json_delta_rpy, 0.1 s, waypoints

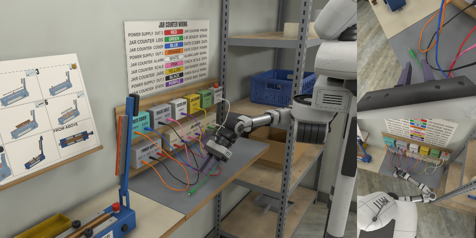R 603 90 72, 34 60 -72, 87 -50 -1, 26. Base. Camera 174 1096 654, 45 -83 -32, -88 -47 -1

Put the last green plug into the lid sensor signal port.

{"arm": {"position": {"x": 4.4, "y": 26.5, "z": -22.3}, "rotation": {"roll": 0.7, "pitch": -0.2, "yaw": 2.4}}, "base": {"forward": 0.2, "left": -0.4, "turn_left": 0.0}}
